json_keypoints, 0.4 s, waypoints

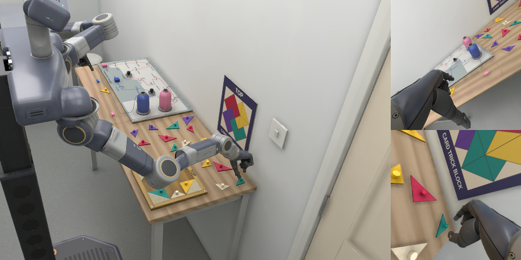R 715 -230 51, 19 -32 -93, 86 50 0, 17, tips 15 24 124, 15 69 125, 7 43 74, -10 41 66, -21 39 59. L 237 563 222, 0 0 -100, -100 0 0, 72, tips 15 12 123, 15 -106 124, 6 -44 74, -10 -40 66, -22 -39 60. Base. Camera -54 -1153 1094, 40 71 -58, 89 -44 8
{"right": {"points": [692.3, -191.7, 162.7, 698.7, -239.4, 51.2, 731.1, -220.7, 51.3], "thumb": [14.7, 24.0, 124.3], "index": [15.3, 69.3, 125.0], "middle": [6.6, 43.4, 73.9], "ring": [-10.1, 40.5, 65.9], "little": [-21.2, 39.3, 59.5]}, "left": {"points": [237.7, 562.4, 341.7, 191.5, 562.5, 221.8, 283.4, 562.5, 221.7], "thumb": [15.1, 12.3, 123.0], "index": [15.3, -105.6, 123.7], "middle": [6.2, -43.7, 74.2], "ring": [-9.7, -40.2, 66.0], "little": [-21.5, -39.4, 59.6]}, "base": [0.0, 0.0, 0.000]}

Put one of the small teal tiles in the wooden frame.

{"right": {"points": [693.8, -192.7, 145.5, 705.8, -238.1, 34.4, 726.3, -226.2, 34.3], "thumb": [14.7, 36.0, 124.3], "index": [15.3, 59.3, 125.0], "ring": [-10.3, 40.8, 65.2], "little": [-21.6, 39.4, 59.5]}, "left": {"points": [237.9, 562.5, 341.7, 191.7, 562.5, 221.8, 283.5, 562.5, 221.6], "thumb": [15.1, 12.0, 123.1], "index": [15.4, -105.7, 124.1], "middle": [6.0, -43.3, 74.7], "ring": [-9.8, -40.2, 65.9], "little": [-21.4, -39.4, 59.6]}, "base": [-0.2, 0.2, 0.000]}
